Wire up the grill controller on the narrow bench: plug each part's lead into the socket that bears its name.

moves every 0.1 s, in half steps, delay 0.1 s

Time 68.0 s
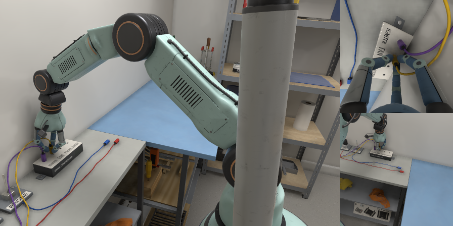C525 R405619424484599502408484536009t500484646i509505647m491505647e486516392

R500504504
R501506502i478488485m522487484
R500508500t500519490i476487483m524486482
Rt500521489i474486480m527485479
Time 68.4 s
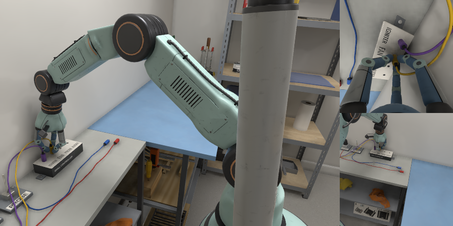C525 R405619425483599502408484536008t500484646i509505647m491505647e486517392

Rt500522488i473485479m528484478
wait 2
R500510500
R500514500
R500514500
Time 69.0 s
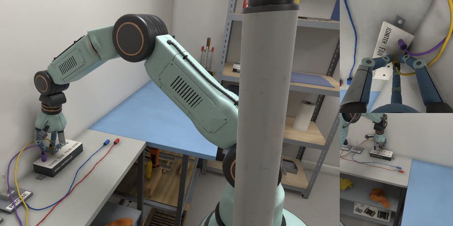C525 R405620425483599502408484536008t500484646i509505647m492505647e485517392

R500516500499500498500
hold
hold
hold
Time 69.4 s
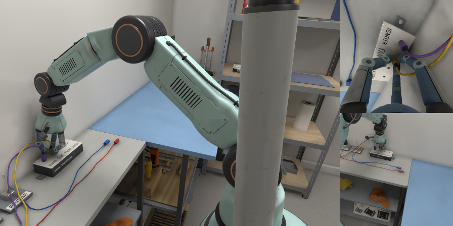C525 R405621425484599502408484536008t500484646i509505647m492505647e485517392

R500512500
R500514500
R499516498
R499518498
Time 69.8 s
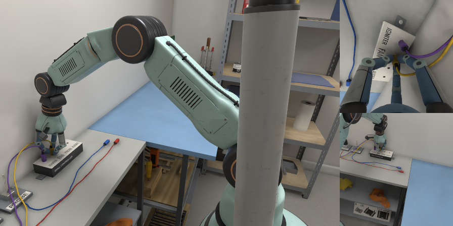C525 R405621425484599502408484536008t500485646i509505646m492506647e485518392

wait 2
R500512500
R500506500
R500502500
R500500500
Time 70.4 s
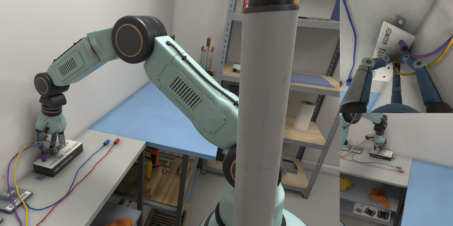C525 R405621425484599502408484536008t500484646i509505647m492506647e485518392

hold
Rt500519490i476486482m525485481
Rt500515493i480489487m520488486
hold
Ri480489487
Rt500510495i487493491m513492491
Rt500501498i500500497m500500497
Rt500494500i510506500m490505499
Rt500493500i511506500m489506499
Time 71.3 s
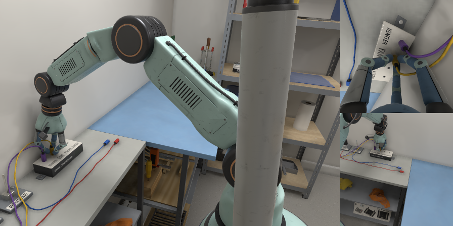C525 R405621425484599502408485536014t500482646i512507646m488507646e485518392

Rt500493501i511506501m490505501
Rt500497501m495503501
Rt500500501
Rt500501500i499500500m501500500
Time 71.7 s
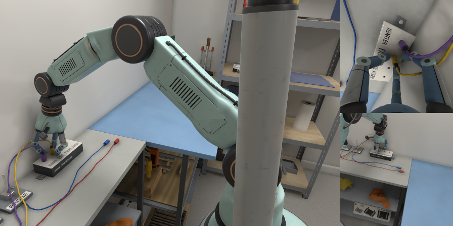C525 R405621425484599502408484536032t500477647i522512647m480512647e485517392

Ri498499500m501500500
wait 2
R504480498t500503499i497498499m503498499
R509456500t500511496i488493494m512492494
R519434502503494497500t500504499i495497498m505497498
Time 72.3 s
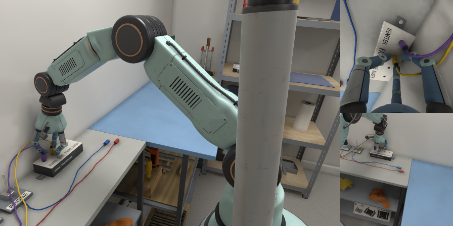C525 R406618424484599502408484536026t500479646i518510646m482511646e487515392

R528428507505486491500t500510496i487493494m513493494
R535452515509472482500t500500501i500500501m500500501
R544486524512460474500t500495503i506504504m493504504
R546506527515456471500t500493503m491505505
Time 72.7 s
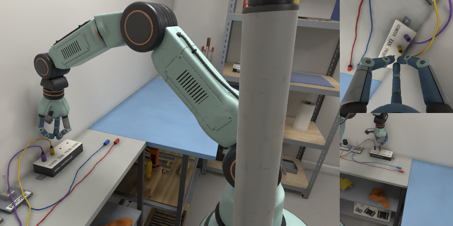C525 R413606427492600505403491521008t500486644i510506643m491506643e490511390

R546508527515454471500
R544508524515454471500
R540512525517454470500
R539516526516452468500
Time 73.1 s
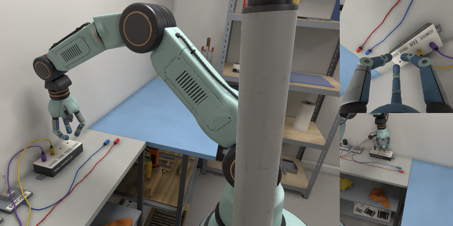C525 R422608432508599515401509491023t500481646i517510647m483510647e490511390

R534518526514452469500
R531518525515454471500
R530522526517454470500
R526524523518454472500
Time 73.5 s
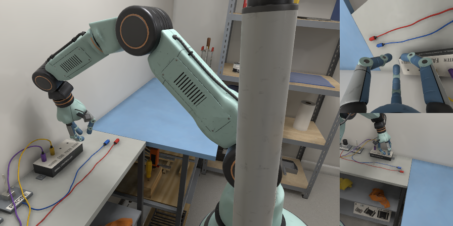C525 R430611439522592532415534459024t500480646i517510647m483510647e488513389

R524524524515454471500
R522524523515454471500
R522526523516454473500
R522526523514456474500
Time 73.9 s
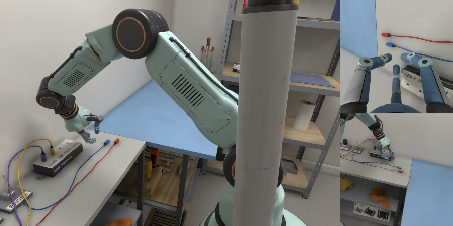C525 R436616445526582551444556439024t500480646i517510647m483510647e486514388

R519522522513462476500
R514516516509472482500
R511512510508480488500
R505506506504490494500
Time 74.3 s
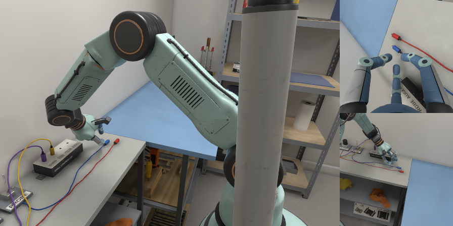C525 R440621450523572566475570433024t500480646i517510647m483510647e485515388

hold
R500500500
hold
R501502502
R508514516500498500500
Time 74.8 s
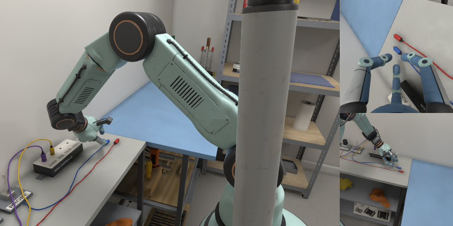C525 R441622450522571567478571433024t500480646i517510647m483510647e485516388

R513528534500496500500
R516536545500496500500
R516538543
R511530528500498500500
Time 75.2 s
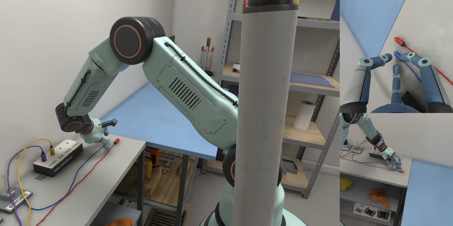C525 R444629459521571567480571432024t500480646i517510647m483510647e484519393

R507524515
hold
hold
R500502500i500501500
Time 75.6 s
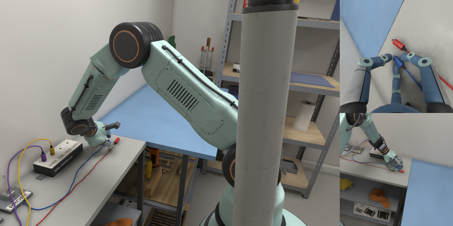C525 R445631461520571568480571432023t500480646i517509647m483509647e483521395

Rm499501500
Rt500502500i491496500m509496500
hold
Ri492496500m508496500
Ri494499499m506499499
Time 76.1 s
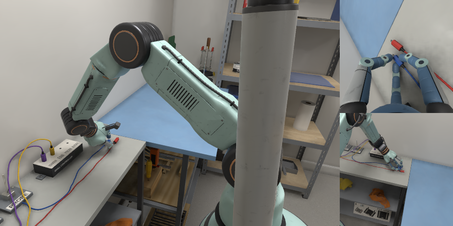C525 R445632461520571568480571432016t500482646i514506648m487506648e483521395

Ri494500499m506500499
hold
hold
hold
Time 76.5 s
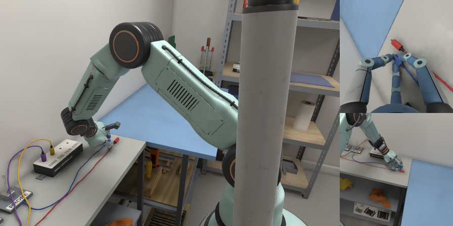C525 R445632461520571568480571432015t500482646i513506649m487506649e483521395

hold
hold
R498482501499500503500
R498464501495504504500
R497464497484512512500
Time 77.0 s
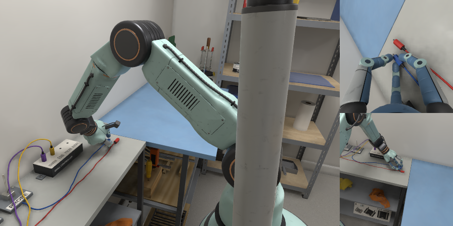C525 R444628461520572566478569431016t500482646i514507649m487506649e485518394

R492476493471518522500
R487482491465522529500
R487486491461524531500
R487488491461524529500
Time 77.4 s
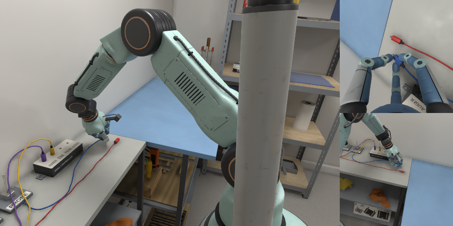C525 R442624458513589544455545423016t500482646i514507649m487506649e492513396

R488486492461524531500
R488488492461524531500
R490490492460526532500
R489494490458526533500
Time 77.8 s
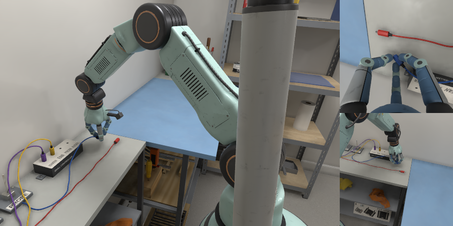C525 R439622455496599516434510425016t500482646i514507649m487506649e497510401

R487498491460524532500
R487506491460524532500
R489514490461524529500
R490518489462522528500
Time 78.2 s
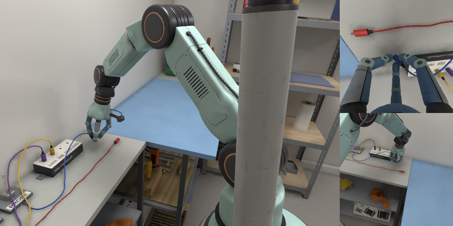C525 R435622452474596490424473441016t500482646i514507649m487506649e501512408

R489520490466520527500
R492516493474516521500
R496510495484510512500
R499506498492506506500
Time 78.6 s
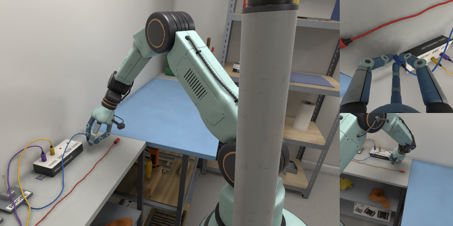C525 R433625451458588477424452457016t500482646i514507649m487506649e502515413

hold
hold
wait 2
R496498495
R490496493501500497500
